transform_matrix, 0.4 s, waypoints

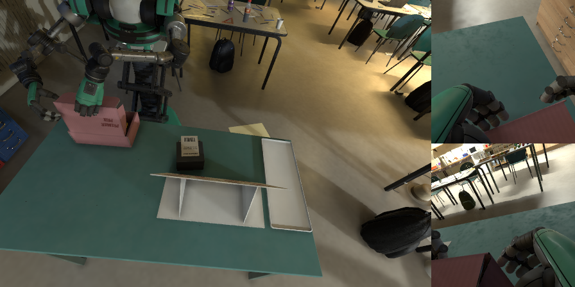R 635 -100 967, 8 85 -52, 100 -9 1, 46, tips 16 13 125, 21 74 126, 4 74 126, -13 74 122, -27 77 109. L 621 -5 1010, -31 -50 -81, -93 -1 36, 49, tips 14 -14 125, 21 -78 125, 4 -78 125, -12 -79 122, -28 -81 109. Base. Camera 1165 471 1557, -62 6 -78, -7 99 13
right matrix: 0.040 0.996 0.076 0.635 0.521 -0.085 0.849 -0.100 0.853 0.005 -0.522 0.967; gripper: 0.046; thumb: 0.016 0.013 0.125; index: 0.021 0.074 0.126; middle: 0.004 0.074 0.126; ring: -0.013 0.074 0.122; little: -0.027 0.077 0.109
left matrix: 0.193 -0.931 -0.310 0.621 -0.864 -0.011 -0.504 -0.005 0.466 0.365 -0.806 1.010; gripper: 0.049; thumb: 0.014 -0.014 0.125; index: 0.021 -0.078 0.125; middle: 0.004 -0.078 0.125; ring: -0.012 -0.079 0.122; little: -0.028 -0.081 0.109
base: 0.000 0.000 0.000

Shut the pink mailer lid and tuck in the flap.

right matrix: 0.065 0.990 0.124 0.627 0.524 -0.139 0.840 -0.156 0.849 0.011 -0.528 0.973; gripper: 0.044; thumb: 0.015 0.018 0.125; index: 0.021 0.075 0.126; middle: 0.004 0.075 0.126; ring: -0.013 0.076 0.122; little: -0.027 0.078 0.109
left matrix: 0.191 -0.933 -0.304 0.622 -0.863 -0.013 -0.504 -0.006 0.467 0.359 -0.808 1.008; gripper: 0.033; thumb: 0.015 -0.021 0.123; little: -0.028 -0.080 0.109
